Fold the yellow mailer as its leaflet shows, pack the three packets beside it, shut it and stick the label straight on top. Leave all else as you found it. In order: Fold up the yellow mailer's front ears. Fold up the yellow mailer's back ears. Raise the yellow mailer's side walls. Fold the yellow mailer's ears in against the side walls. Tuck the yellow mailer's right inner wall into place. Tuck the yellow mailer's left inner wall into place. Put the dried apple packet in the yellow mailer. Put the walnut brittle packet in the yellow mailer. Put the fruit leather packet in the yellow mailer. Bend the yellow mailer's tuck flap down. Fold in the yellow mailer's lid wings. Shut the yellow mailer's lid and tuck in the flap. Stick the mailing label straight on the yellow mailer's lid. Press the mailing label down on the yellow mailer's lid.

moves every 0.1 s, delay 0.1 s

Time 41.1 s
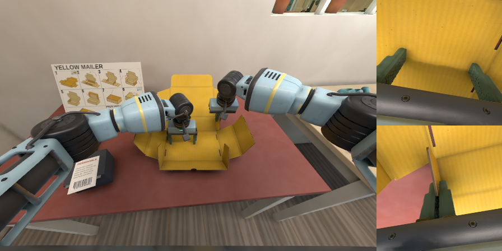C546 R540608360500598520400500498003e593545295 L498621340500600501400500500099e433559298 E500546

R499522460494498500500
R499527466494498500500
R499522478
hold
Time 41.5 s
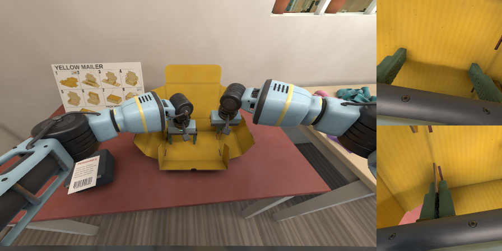C546 R540614346500599517400500498003e601547292 L498621340500600501400500500099e433559298 E500546

hold
hold
R499511494e500501500
R499516490 L497510499499499505511
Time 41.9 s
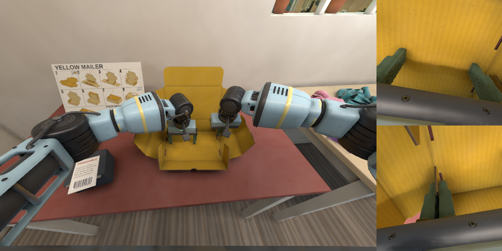C546 R540615345500599516400500497003e602548292 L498621340500600501400500500099e433559298 E500546

R499515492 L497489497499497504500
L497463494500494503500
L498443489501489501500
L495443483501482499500
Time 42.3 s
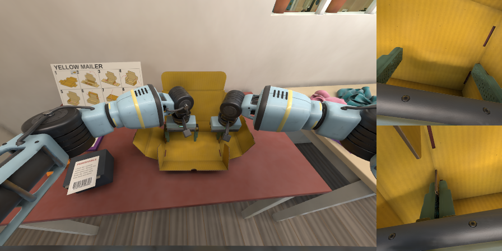C546 R540617342500599515400500497003e603548291 L497611337498600501400499494110e431555298 E500546

L489455481501473497500
L485469481502464497500
L482483483502457498500
L481492485502453498500
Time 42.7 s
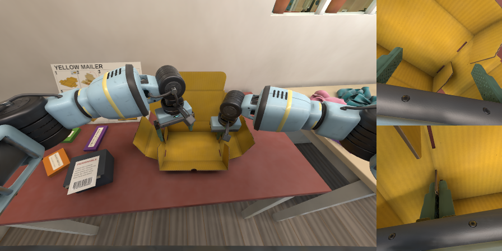C546 R540617342500599515400500497002e603548291 L493594330501600503409503458110e422547297 E500546

L480497486502452498500
L480500485502451497497
L477509483502451497500
L474516481502454498500e474508488
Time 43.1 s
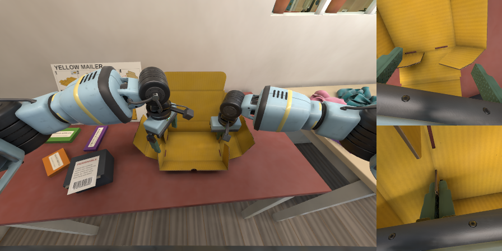C546 R540617342500599515400500497002e603548291 L483592322501600508467508406110e411548294 E500546

L482513487501471499500e481504491
L494505496500489500500
L500501500500498500500
hold
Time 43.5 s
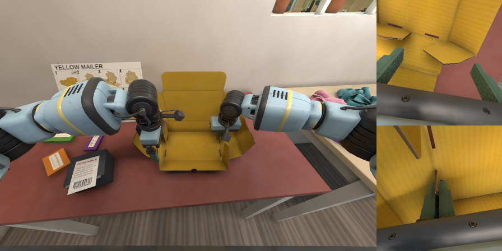C546 R540617342500599515400500497002e603548291 L477596318500600510501510401107e404550291 E500546

hold
hold
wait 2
L501502502
hold
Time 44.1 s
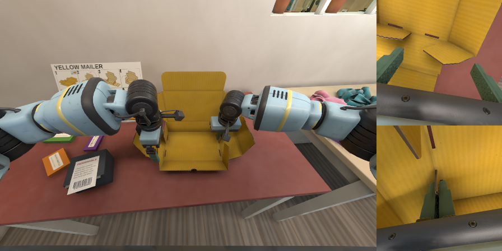C546 R540617342500599515400500497002e603548291 L477596318500599510501510401107e403550291 E500546

L500501501
hold
hold
R499507497498500500490 L501509501
L501516502499500500492
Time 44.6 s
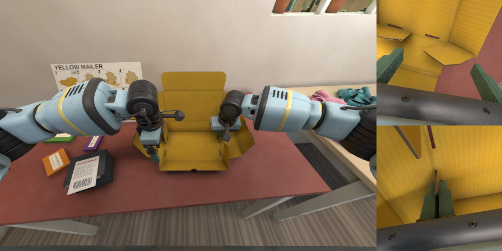C546 R540617342500599515400500497002e603548291 L477597318500599510501510401107e404550291 E500546

L501511508500500500500
L500501515502500500483
L501495519503500500500
L501497521504500500489
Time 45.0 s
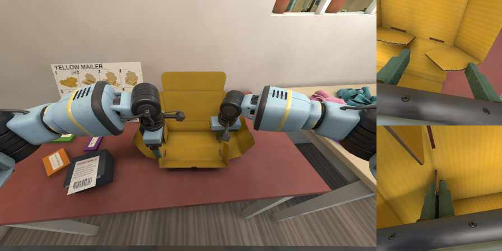C546 R540617342500599515400501497002e603548291 L478600321500599511501511401088e405552291 E500546

L502499521504500500500
L501502521504500500491
L501505521504500500500
L501508519
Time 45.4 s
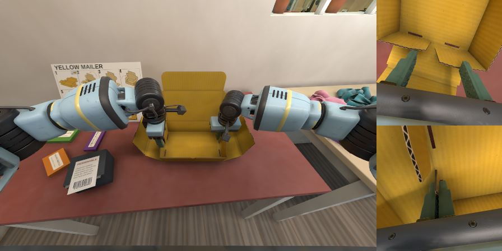C546 R540617342500599515400501498002e603548291 L478599330500599515501515401068e407551292 E500546

L501511515496500500500
L500513510489500500497
L500515506488500500500
L500515503490500500500
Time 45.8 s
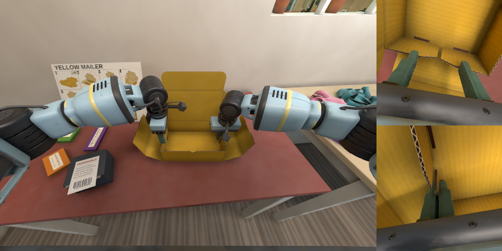C546 R540617342500599515400501498002e603548291 L479602336500600509501509400065e411552294 E500546

L500512501
L500511501499500500500
R499507498
hold
R499507498498499501512
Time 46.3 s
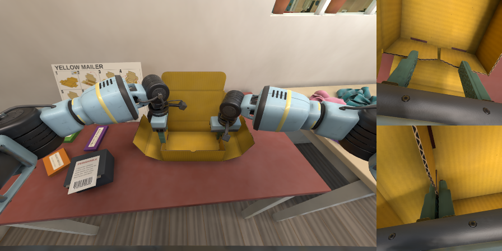C546 R540617343500599515400501498002e603548291 L479604337500600500501500400065e414553295 E500546

hold
hold
hold
R500497501499500500520
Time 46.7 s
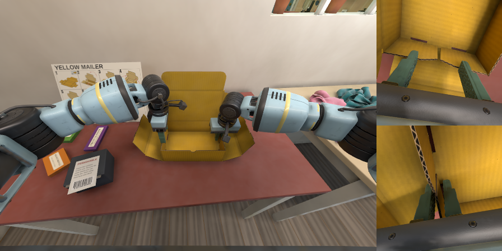C546 R540619342499599514400500497014e603549291 L479604337499600500501500400065e414553295 E500546

R501475500496501500500
R504452498493501500528
R512443494492501500500e507471497
R522448490492502500500e516473491
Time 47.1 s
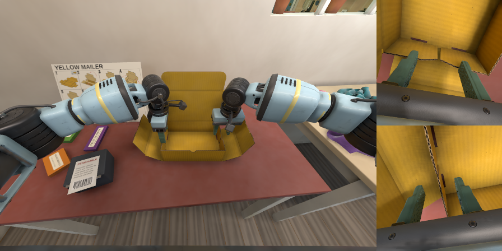C546 R541605341500600507400500498055e603545291 L479604337500600500501500400065e414553295 E500546

R535457489494504503500e529482483
R546469491497505506500e539491475
R553482496499506511500e545498467
R553495500500507515506
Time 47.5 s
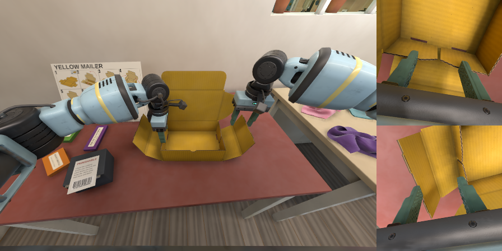C546 R558587336493600501400493504056e615536284 L479604337499600500501500400065e414553295 E500546

R549513503501507522500
R541527506503505528500
R519541507504503529500
R495548505504501527506
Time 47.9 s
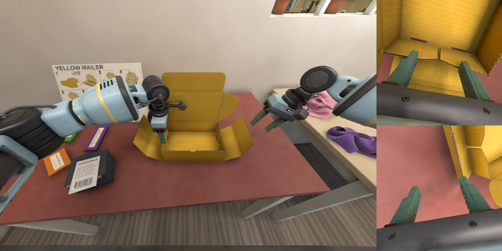C546 R577595337459591506410459512062e633544267 L478604337499600500501500400065e414553295 E500546

R483532503503501521500
R481510502502501515506
R481499501502500512500
R479499501501499512508e499506501
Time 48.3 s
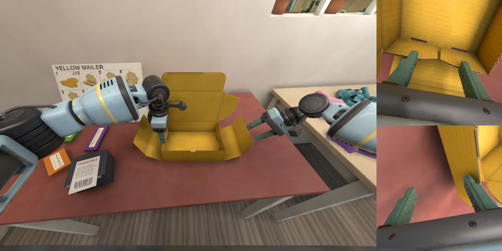C546 R570606338435575510426434511074e635555262 L479604337499600500501500400065e414553295 E500546

R474499501501497512500
R468499502501496513506
R464500502501495511500
R464502501501494507488
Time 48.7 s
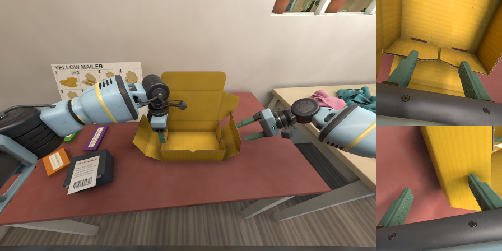C546 R558604338422561508439421506088e634559263 L479604337499600500501500400065e414553295 E500546

R464501501500493502500
R466499501500493497476e483498520
R471500501500496494500e486493518
R477501501500499493500e489492514
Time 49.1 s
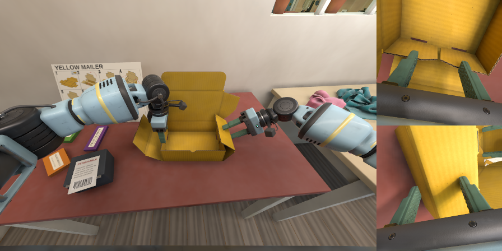C546 R543604338420560501440420500062e627562271 L479604337499600500501500400065e414553295 E500546

R483502501500500494500e492494510
R487502501500500494500
R491505501499500487500
R493507501500500480500
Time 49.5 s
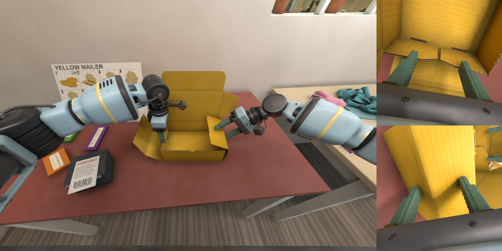C546 R537604337427569501431427500062e623559275 L478604337499600500501500400065e414553295 E500546

R493508501504501473500
R493510501509502469500
R496511501512503469500e479470518
R498512501513504471496e475474518
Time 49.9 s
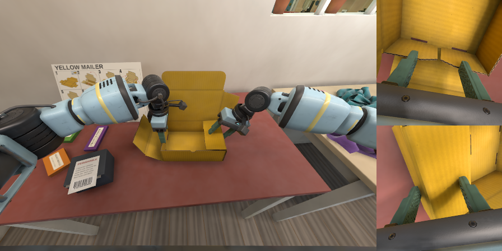C546 R534607337460591509408460497062e616549283 L479604337499600501501501400065e414553295 E500546

R500515502514505475500e476482515
R502518502515505479489
R504520501517504485500
R503520501516503491490
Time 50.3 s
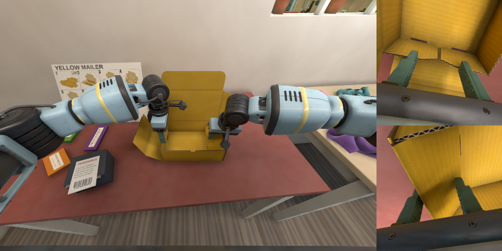C546 R535612338495595532400495498049e607540289 L479604337500600501501501400066e414553295 E500546

R507517501510502496480
R507515501503500500473
R508514501 L500511500
R507513500499500501490
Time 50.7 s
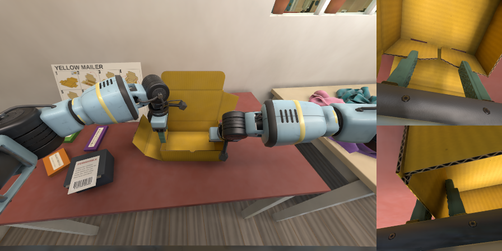C546 R538616338501589545400501500018e606542290 L479604338500600501501501400065e414553295 E500546

R506512500498500501492
R505511501498500500500
hold
hold
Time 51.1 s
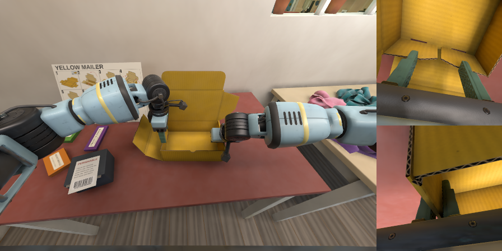C546 R539617338500589546400500500011e609543288 L479604338500600501501501400065e415553295 E500546

R503510501498500500497
R503511501
R503516501
R503521501
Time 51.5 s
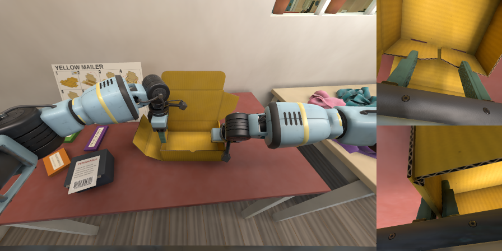C546 R539617338499589546400499500009e609543288 L479604338500600501501501400065e415553295 E500546

R502521500
R502517500
hold
hold
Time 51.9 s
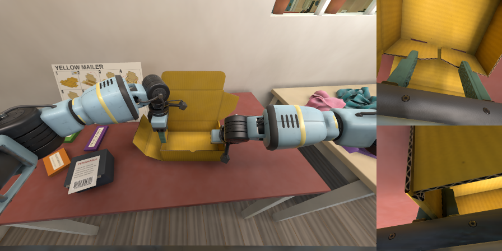C546 R539619338500589546400500500009e608545289 L479604338500600501501501400065e415553295 E500546

R503513500497500499505e496503502 L499507500499501500491
R504511500497500493500e489499506 L499490498499504500500
R506507501499500487514e483496509 L499471495500510500500
R508505501500500484500e480495510 L500463493500523499500
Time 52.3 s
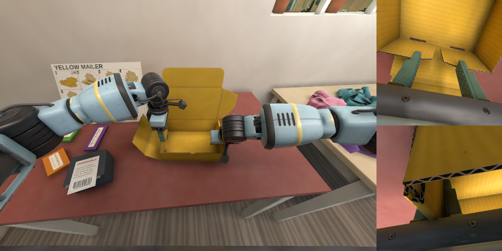C546 R540619337506590544400507500021e606543289 L478600336500600500497500400056e414552295 E500546

R508505501500501484511 L498469491500535500500
R507506501500501485500 L495475492499541500500
R506507501501501487500 L491479494499542500500
R505509502502500491500 L480485499501542498500
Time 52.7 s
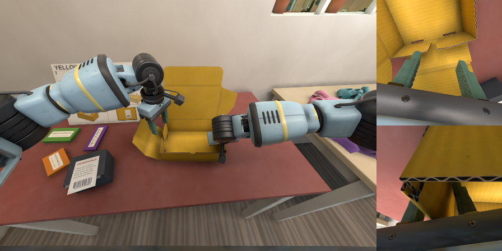C546 R543619337522587543403525499039e599541293 L477588333500600500454500411056e412545295 E500546

R504512503504500496500 L467491504502541496500
R504514503506500498500 L459495508502541495500
R504516504506500498500 L457498510502540495500
R504517503504500498500 L456504511502533492500
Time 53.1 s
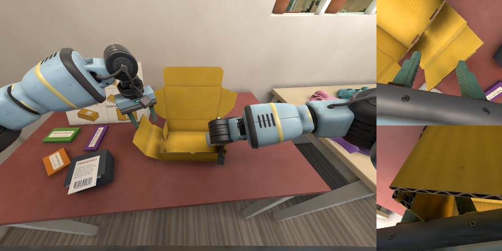C546 R543619339527584548405531499039e596541294 L463583334506600502408507461056e400544290 E500546

R503517502503500499507 L455508511503524487500
R500519502503501506500 L455515509504511482500
R496519502503501512500e513511495 L459518507503501479500
R498519502503501509500 L474513505502498486500
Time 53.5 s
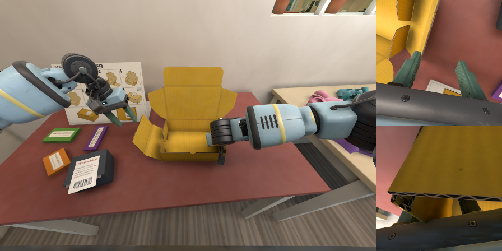C546 R542619339520585549403524499046e598541294 L443587338529596504405529489056e384549278 E500546

hold
hold
hold
L500501502
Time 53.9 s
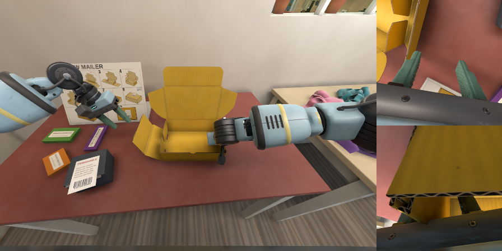C546 R541619339515586549402518499046e600541293 L439588338537593506408537488056e378552271 E500546

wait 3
L501502503
L501502503499500499500
L501502503
hold
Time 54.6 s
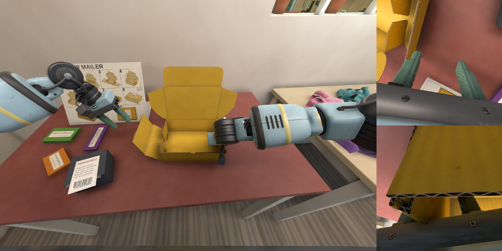C546 R541619339515586549402518499046e601541293 L439589339537593506408537488056e379552272 E500546

hold
hold
R507512501501501493488
R511507500500501488500
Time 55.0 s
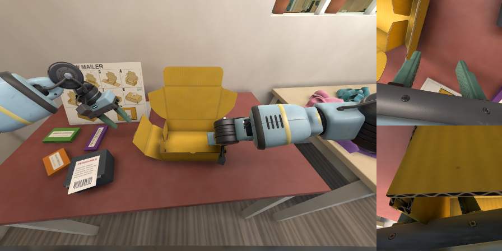C546 R541619339516586549402519499046e600541293 L439589339537593505408538488056e379552272 E500546

R510505501502501487500
R508504503504500489500
R507509503505500493500
R505513503505500497500
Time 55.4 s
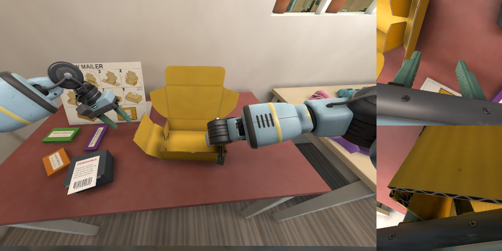C546 R543618338529582549406534499035e595540294 L439589339537593505408538487056e379552272 E500546

R504518502504500498500
R504521501
R504521501
hold
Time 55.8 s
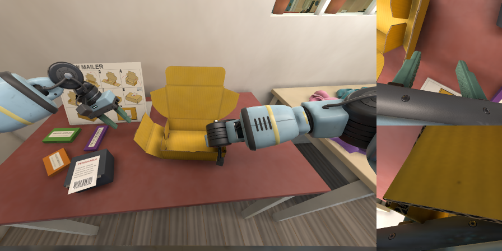C546 R543619339529581551406535499034e595541295 L439589339537593505408538488056e379552272 E500546

hold
R504520501503501500512
R500519501502501508500
R496518501501501515500e518512493
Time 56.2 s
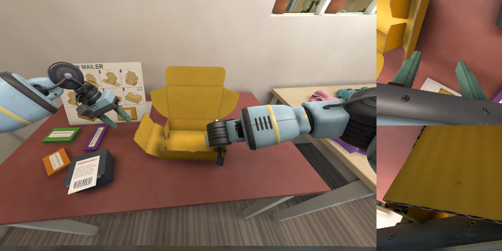C546 R543619339528582550406533499044e595541295 L439589339537593505408538487056e379553272 E500546

R495518501502501512500e513509495
hold
hold
hold
